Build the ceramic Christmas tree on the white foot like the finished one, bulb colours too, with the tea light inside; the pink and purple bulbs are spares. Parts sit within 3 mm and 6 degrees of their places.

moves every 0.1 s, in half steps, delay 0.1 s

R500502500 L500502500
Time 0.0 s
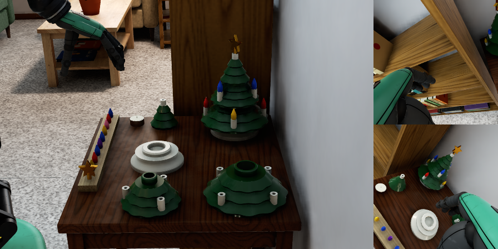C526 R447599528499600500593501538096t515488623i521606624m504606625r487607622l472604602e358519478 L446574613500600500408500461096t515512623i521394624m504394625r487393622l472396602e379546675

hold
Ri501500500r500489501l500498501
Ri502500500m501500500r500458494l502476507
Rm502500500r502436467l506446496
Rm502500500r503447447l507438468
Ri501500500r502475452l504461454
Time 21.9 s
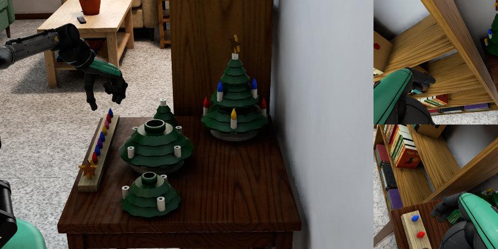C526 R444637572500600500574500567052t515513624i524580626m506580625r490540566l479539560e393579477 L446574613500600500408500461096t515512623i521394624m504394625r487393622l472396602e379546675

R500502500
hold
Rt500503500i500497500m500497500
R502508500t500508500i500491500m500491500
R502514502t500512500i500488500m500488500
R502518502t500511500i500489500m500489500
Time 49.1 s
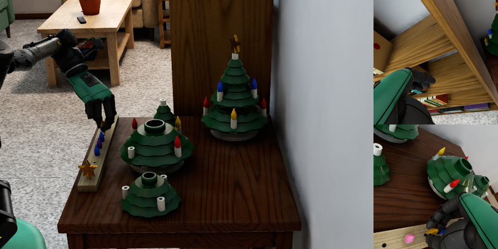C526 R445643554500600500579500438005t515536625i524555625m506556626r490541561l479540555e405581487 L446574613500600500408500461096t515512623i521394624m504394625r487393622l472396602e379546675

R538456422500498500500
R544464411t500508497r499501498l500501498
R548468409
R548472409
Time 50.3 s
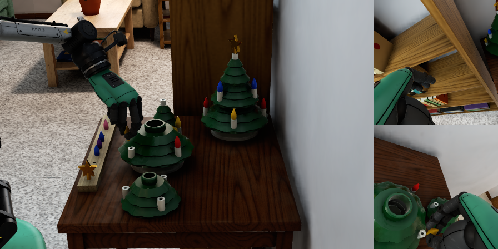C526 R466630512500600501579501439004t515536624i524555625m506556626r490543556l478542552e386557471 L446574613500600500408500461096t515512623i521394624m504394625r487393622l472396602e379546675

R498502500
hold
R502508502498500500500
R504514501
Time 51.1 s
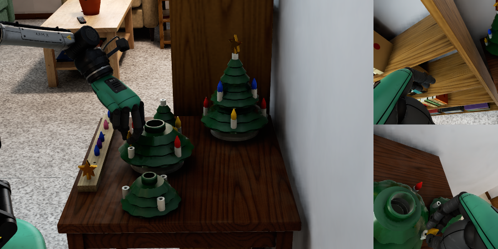C526 R467633513500600500579500439004t515536624i524555625m506556626r490543556l478542552e388558472 L446574613500600500408500461096t515512623i521394624m504394625r487393622l472396602e379546675

R498514500
R500514500
R500512500
hold
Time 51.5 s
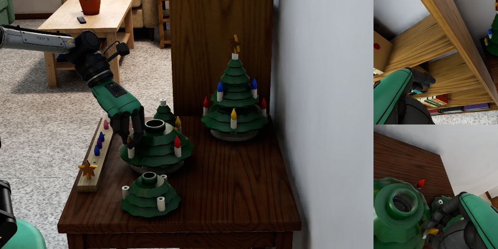C526 R467636513500600500579500439004t515536624i524555625m506556626r490543556l478542552e388559472 L446574613500600500408500461096t515512623i521394624m504394625r487393622l472396602e379546675

hold
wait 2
Rt500506498i499497499m500496498
R500502500t500502500i500499500m500499500
Rt500499500i500501500m500501500
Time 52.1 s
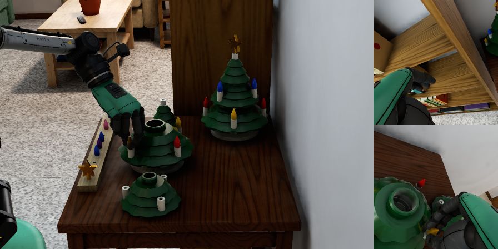C526 R467636513500600500579500439005t515536624i524555625m506556626r490543556l478542552e388559472 L446574613500600500408500461096t515512623i521394624m504394625r487393622l472396602e379546675

R500500500t500499500i500501500m500502500
R500492500t500498500i500502500m500502500
R500480500t500498500i500503500m500503500
R500468498500498500500t500495500i500507500m500507500r500499501l500499501
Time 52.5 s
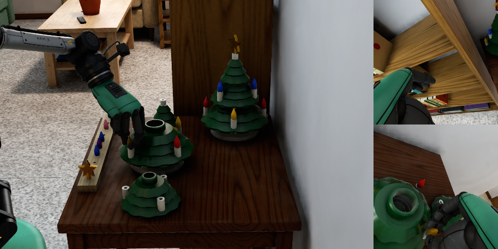C526 R467635513500600500579500439008t515534624i524557625m506558626r490543556l478542552e388559472 L446574613500600500408500461096t515512623i521394624m504394625r487393622l472396602e379546675

R501462492500494500500t500490500i500512500m500511499r500498504l501498503
R508470473500486500500t500485500i500516500m500515499r500499504l500499503e472480490
R518480451500476500500i500513500m500513500r500497504l501499506e464474489
R525488434500470500500m500508500r500499506
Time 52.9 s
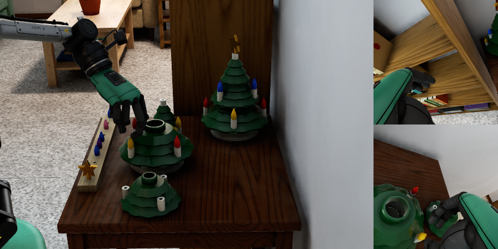C526 R468628510500600500582500443029t515525625i524568625m506569625r490541560l478540554e385556471 L446574613500600500408500461096t515512623i521394624m504394625r487393622l472396602e379545675

R526496426500466500500
R530500423500466500500
R530504423500466498500l500499501
R527510430500468498500r500500501
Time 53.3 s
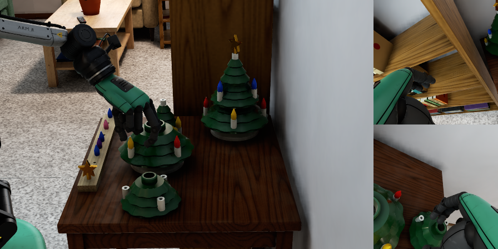C526 R474627495499600500593501464044t515518624i524576625m506576625r490540565l479540559e378550469 L446574612500600500408500461096t515512623i521394624m504394625r487393622l472396602e379545675

R522518440500472498500
R513524462500478498500
R506524483500486498500
R501516496
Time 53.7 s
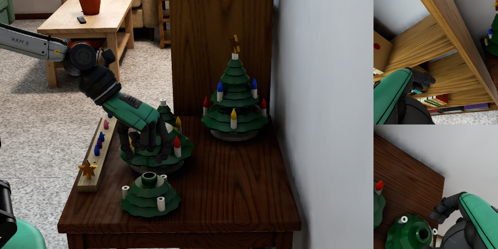C526 R478630483500600500599500484044t515517624i524576625m506577625r490540566l479539559e377549469 L446574612500600500408500461096t515512623i521394624m504394625r487393622l472396602e379545675

hold
hold
hold
R500502500
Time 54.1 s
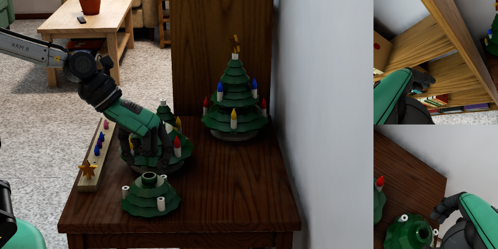C526 R479632482500600500599500487044t515517624i524576625m506577625r490540566l479539559e378550469 L446574613500600500408500461096t515512623i521394624m504394625r487393622l472396602e379545675

R500504500
R504514501
R506524503498500502500
R505530503
R500530502
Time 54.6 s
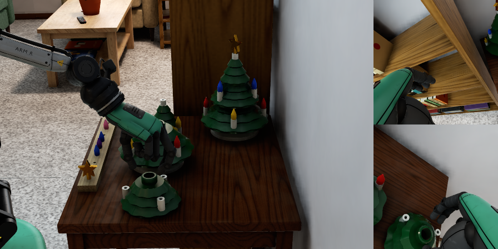C526 R480635482499600500599501487044t515517624i524576625m506577625r490540566l479539559e379551469 L446574613500600500408500461096t515512623i521394624m504394625r487393622l472396602e379545675

R500526498
R500522500
R500520502
R498518500
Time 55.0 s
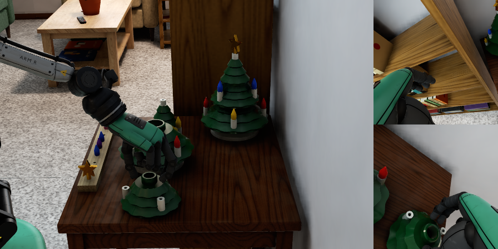C526 R480640482499600499599501487044t515517624i524576625m506577625r490540566l479539559e381553470 L446574612500600500408500461096t515512623i521394624m504394625r487393622l472396602e379545675

hold
hold
hold
Rt500503500i500497500m500498501
Rt500505500i500495500m500496501
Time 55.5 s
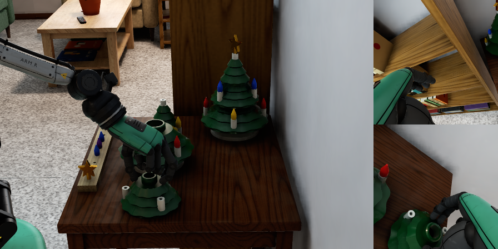C526 R480641482500600499599500487044t515517624i524576625m506577625r490540566l479539559e382554470 L446574613500600500408500461096t515512623i521394624m504394625r487393622l472396602e379545675

Rt500505500i500495500
R498508500t500505500i500495500m500495500
Rt501500500i500495500m500499500
Ri500495500
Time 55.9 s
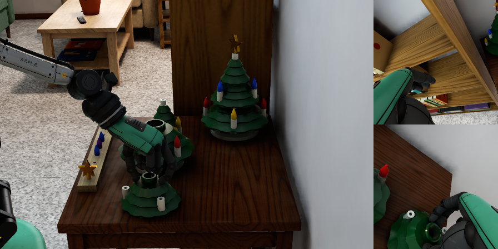C526 R480641482500600499599500487036t515521625i524570625m507574625r490540566l479539559e382554470 L446574613500600500408500461096t515512623i521394624m504394625r487393622l472396602e379545675

Rt500499500i500495500
Ri500494500
Ri500493500
Ri499492500
Rt500506499i499496499m500497499
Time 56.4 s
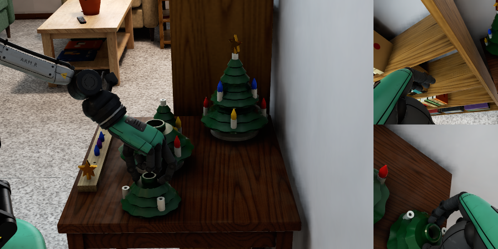C526 R480640482500600499599500486035t515520625i524566626m507574626r490540566l479539559e382554470 L446574613500600500408500461096t515512623i521394624m504394625r487393622l472396602e379545675

Rt501515497i498492497m499493498r500501498l500501498
Rt502524493i498487495m499489496r500500497l501500497
Rt502524493i498486495m499489497l501501497
R498506498t502523493i498484495m500492498r500500497l501501497
